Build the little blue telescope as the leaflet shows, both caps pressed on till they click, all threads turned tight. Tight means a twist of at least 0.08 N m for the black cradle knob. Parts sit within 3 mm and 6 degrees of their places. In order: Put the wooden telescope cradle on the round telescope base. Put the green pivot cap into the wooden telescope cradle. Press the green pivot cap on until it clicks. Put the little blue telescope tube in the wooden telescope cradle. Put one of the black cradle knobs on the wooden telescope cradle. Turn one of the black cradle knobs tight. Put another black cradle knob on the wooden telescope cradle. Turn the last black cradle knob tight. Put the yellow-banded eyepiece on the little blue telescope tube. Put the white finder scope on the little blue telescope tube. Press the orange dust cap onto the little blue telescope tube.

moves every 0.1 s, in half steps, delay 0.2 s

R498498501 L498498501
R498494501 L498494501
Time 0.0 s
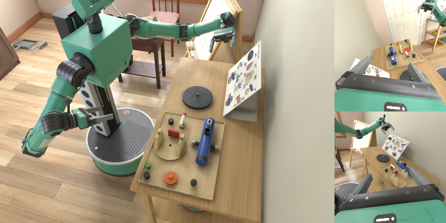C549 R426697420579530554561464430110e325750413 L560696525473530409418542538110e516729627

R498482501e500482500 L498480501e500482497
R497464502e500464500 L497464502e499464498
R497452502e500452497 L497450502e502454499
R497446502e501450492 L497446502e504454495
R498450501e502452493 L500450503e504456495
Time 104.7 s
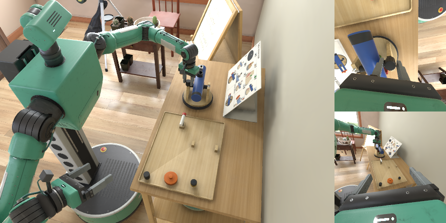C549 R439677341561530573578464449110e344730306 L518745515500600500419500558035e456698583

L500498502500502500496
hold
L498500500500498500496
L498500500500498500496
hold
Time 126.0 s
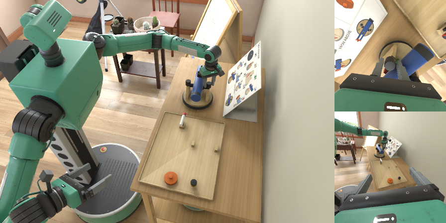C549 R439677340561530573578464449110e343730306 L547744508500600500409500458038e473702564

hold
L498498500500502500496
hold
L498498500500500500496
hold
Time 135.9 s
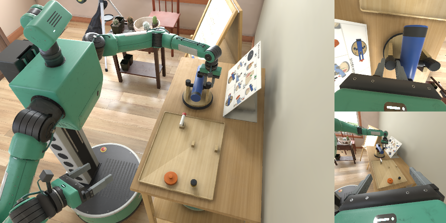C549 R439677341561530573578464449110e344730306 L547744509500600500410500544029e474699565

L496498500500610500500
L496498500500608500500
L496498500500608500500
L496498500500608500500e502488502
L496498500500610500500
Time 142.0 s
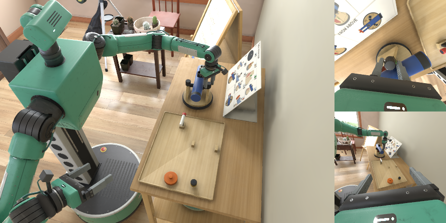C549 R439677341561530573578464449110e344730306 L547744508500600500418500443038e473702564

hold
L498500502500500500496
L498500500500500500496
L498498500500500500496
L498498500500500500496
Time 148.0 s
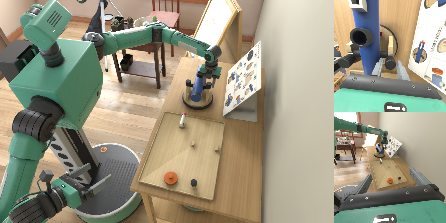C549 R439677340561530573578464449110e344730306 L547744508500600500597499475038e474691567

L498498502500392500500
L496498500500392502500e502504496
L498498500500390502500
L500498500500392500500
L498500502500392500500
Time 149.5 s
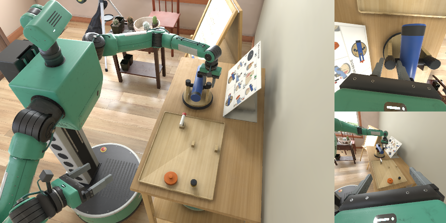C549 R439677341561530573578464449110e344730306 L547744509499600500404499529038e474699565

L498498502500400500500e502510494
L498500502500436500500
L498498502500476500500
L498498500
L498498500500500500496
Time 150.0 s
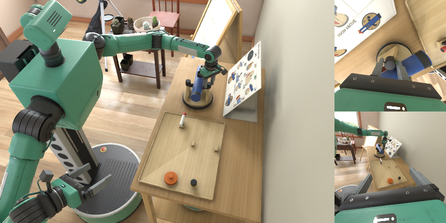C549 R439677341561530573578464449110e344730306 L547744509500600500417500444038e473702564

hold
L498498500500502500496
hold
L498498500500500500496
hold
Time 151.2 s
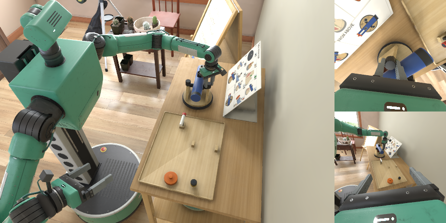C549 R439677341561530573578464449110e344730306 L547744509500600500407500464029e474702564

L498498500500608500500
L498498500500610498500
L498498500500610498500e502484504
L498498500500610500500
L498498500500608500500
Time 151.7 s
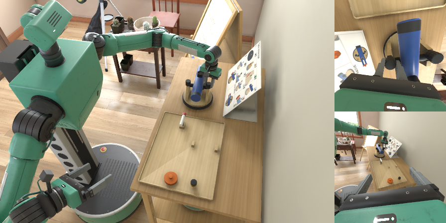C549 R439677341561530573578464449110e344730306 L547744509500600500421500561029e474699565

L496498500498608500500
L496498500500608500500
L496498502500608498500e502488502
L496498502498608500500
L496498502500608500500
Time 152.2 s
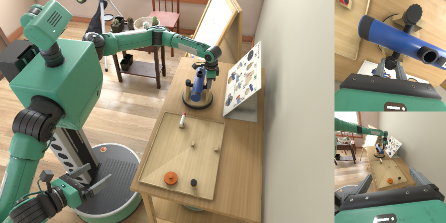C549 R439677341561530573578464449110e344730306 L547744508500600500512500599029e474696566

L498498502500608500500
L498498502500610500500
L498498502500610498500e502488502
L498498502500608498500
L498498502500608498500
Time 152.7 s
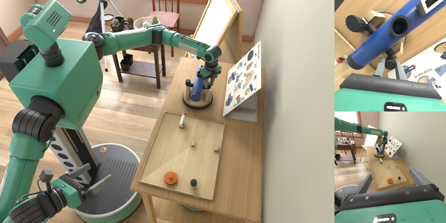C549 R439677340561530573578464449110e343730306 L547744508500600500592500540029e474694566

L498498502500608498500
L498498502500608498500
L498498502500610498500e502490500
L498498502500608498500
L498498500500608498500
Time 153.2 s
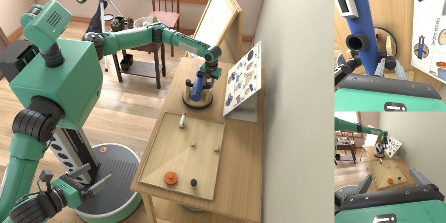C549 R439677340561530573578464449110e344730306 L547744508499600500581501442029e475692566

L498498500500610498500
L498498500498610498500
L498498500498610498500e504488500
L498498502500600498505
L498498502500564500500
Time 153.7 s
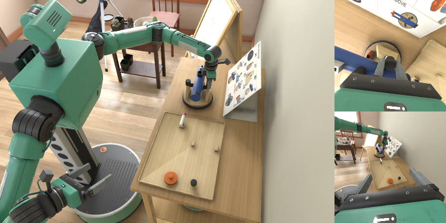C549 R439677341561530573578464449110e343730306 L547744508500600500492500400030e475690567

L496498502500524500500
hold
hold
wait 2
L498498502500500500519
hold
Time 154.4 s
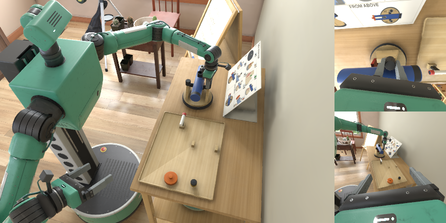C549 R439677340561530573578464449110e344730306 L547744508500600500455500411029e475689567

hold
hold
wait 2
L498470500
L496442494498500500500
L487428467494504496500
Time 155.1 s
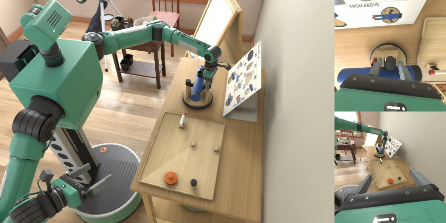C549 R439677341561530573578464449110e344730306 L547744509500600500455500411048e475689567

L481436437489508493500
L475462414487512491500
L470492400485512491500
L465510392485512491500e516514475
L468516396487512489500
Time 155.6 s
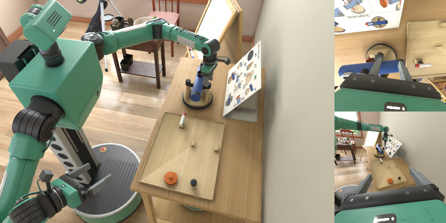C549 R439677341561530573578464449110e344730306 L544730496504600493450496414048e476686566

L468518396487512489500
L468520394485512489500
L468520398485512487500
L468522398485512487500
L468522398487512489500e518526454
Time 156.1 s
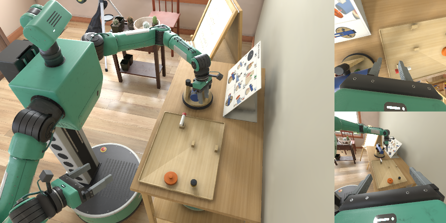C549 R439677340561530573578464449110e344730306 L536734467513597480440491421048e481691557

L468524398487512489500e520524448
L468522396487510487500
L468522398487510485500
L468522398487512485500
L468522400487512487500
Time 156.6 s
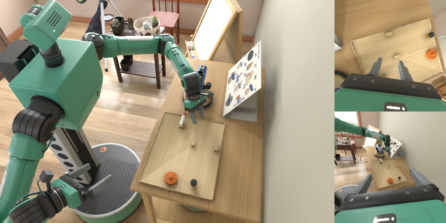C549 R439677340561530573578464449110e344730306 L527741438521592466430490429048e486699544

L470522400487510485500
L470524400489510485500
L472524400489510485500
L472526398487510485500
L476530402489510485500
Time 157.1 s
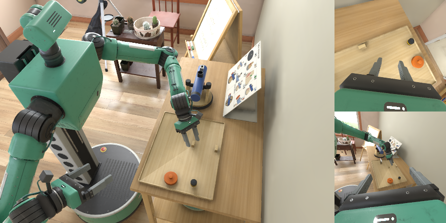C549 R439677340561530573578464449110e344730306 L519748409529584454422493438048e489708526

L482534403489510485500
L494534422491508485500
L504534444493506489500
L509526467493502492500
L511516485496502494500
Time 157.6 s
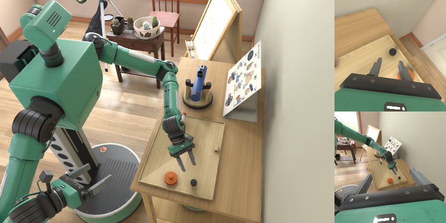C549 R439677340561530573578464449110e344730306 L514757382535574443416498446048e488716507

L506508494
L502504498
hold
hold
hold
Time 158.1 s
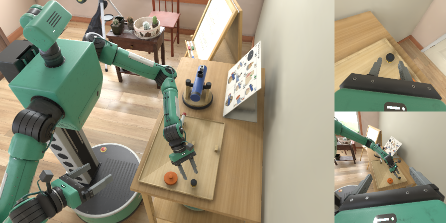C549 R439677340561530573578464449110e344730306 L516761377537571440415500448048e486719502

hold
hold
L498498504
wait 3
L507514489
L514530477
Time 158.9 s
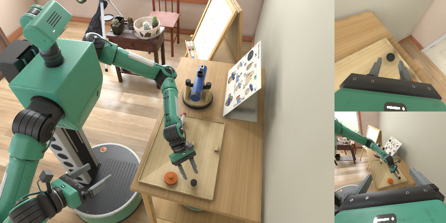C549 R439677340561530573578464449110e344730306 L516762377537571440415500448048e486719502

L512532475
L509522481
L507512489
L504504496
L500500500
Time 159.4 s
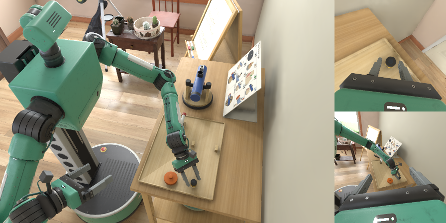C549 R439677340561530573578464449110e344730306 L519768371537571440415500448048e485721497

hold
L498498502498500500460
L500498502498500500460
L500498502500500498462
hold
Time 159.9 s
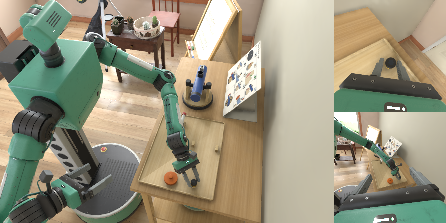C549 R439677340561530573578464449110e344730306 L520769371536571440415499448029e484721496

L498496502500500500500
L498488502
L498478502
L498466502
L498456502
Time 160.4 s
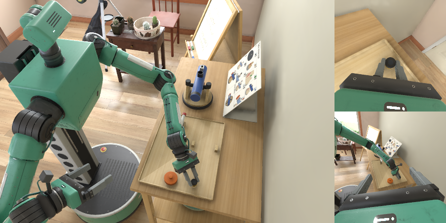C549 R439677340561530573578464449110e344730306 L520768371537571440415500448028e485721496

L498458502
L498466502
L500482502
hold
hold
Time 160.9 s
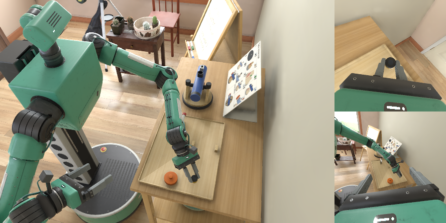C549 R439677340561530573578464449110e344730306 L520758371537571440415500448028e487717496

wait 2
L499474516500496500500
L503454536500490500500
L507452566500482500500e506494548
L511460593500476500500e501500568
L512468605500476500500e498500578
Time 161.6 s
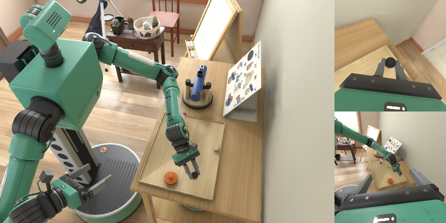C549 R439677340561530573578464449110e344730306 L520754374539571441417500445028e488715499

L514472607500474500500
L513476609500474500500
L513476609500474500500
L513476609502474500500
L513478611502474500500
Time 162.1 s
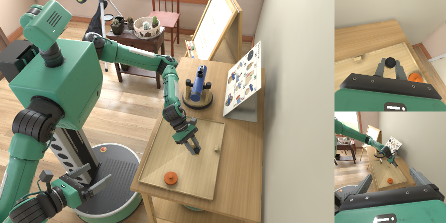C549 R439677340561530573578464449110e344730306 L524745402552571452432500427028e487714521

L513478611500474500500
L513478613500472500500
L513478613500472500500
L513478609500474500500
L511478611500474502500
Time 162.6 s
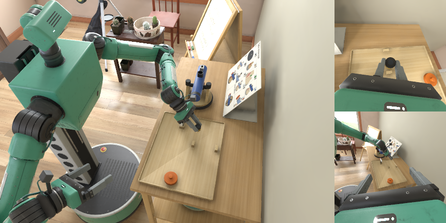C549 R439677340561530573578464449110e344730306 L528739432562571466452500412028e483711542

L511476611500474500500
L511478611502474500500
L511478611502474500500
L511478610500474500500
L511478610500474500500
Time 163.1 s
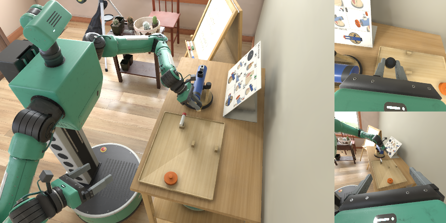C549 R439677340561530573578464449110e344730306 L531733462568571483475500403028e474705562

L509478612500474500500
L509478614500474500500
L509480610500474500500
L511478610502474500500
L511478610500474500500
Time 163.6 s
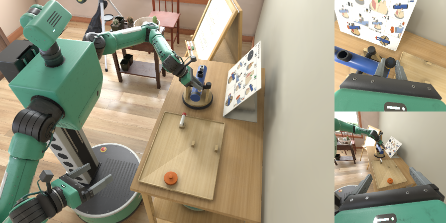C549 R439677340561530573578464449110e344730306 L534727493570571500500500400028e461697579

L508482606500474500500
L505486592500478500500
L504492574500482500500
L502500550502488500500
L500506530502492500500
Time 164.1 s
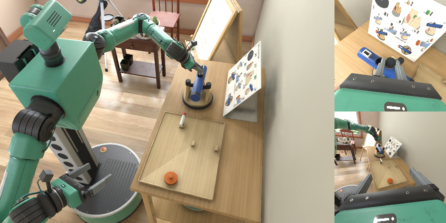C549 R439677341561530573578464449110e344730306 L536723521568571516523500403028e448689590

L499506514
L500504504500498500500
hold
hold
hold
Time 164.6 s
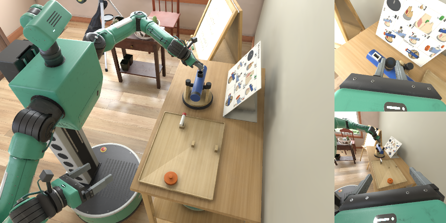C549 R439677341561530573578464449110e344730306 L537724529567571521530500405028e445687592

hold
hold
L496498498
L496498496
hold
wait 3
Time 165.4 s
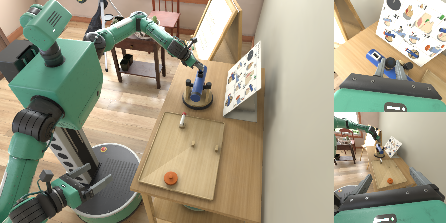C549 R439677341561530573578464449110e344730306 L537724528567571521530500405028e446688592

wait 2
L502504502
L504510502
L502512502
L498512502
L498508502
L498504502
L498506500
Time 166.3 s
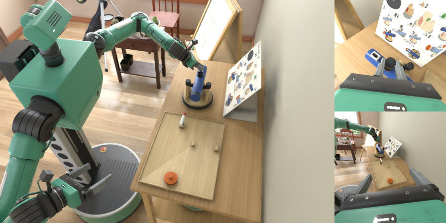C549 R439677341561530573578464449110e344730306 L538727529567571521530500405028e446688592

L498510500
L498512500
L498512500
L498514500
L498514500
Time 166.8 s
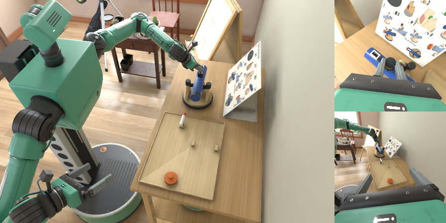C549 R439677341561530573578464449110e344730306 L538730529567571521530500405028e446689592

L498512500
L496508500
hold
L498502500500500500500
hold
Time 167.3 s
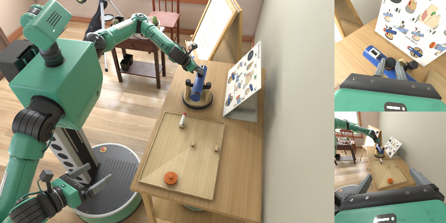C549 R439677341561530573578464449110e344730306 L538733529567571521530500405028e446690592

hold
L498502502500500500520
hold
hold
hold
L496482498
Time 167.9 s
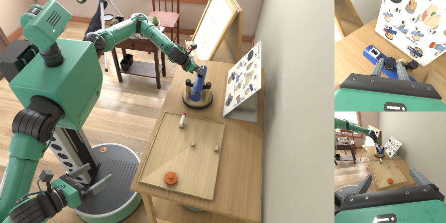C549 R439677341561530573578464449110e344730306 L538734529568571521530500405048e445690592

L490456497
L481430489494496500500
L472412478482490497500
L463420457474486496500
L452450430470484496500
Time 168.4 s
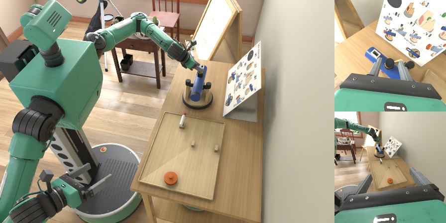C549 R439677341561530573578464449110e344730306 L536725528567571521531498405048e445688592

L449482410468484499490
L448506404468482499500
L450520404470482498500
L448528402470482500500
L450530404468482501500e550548444
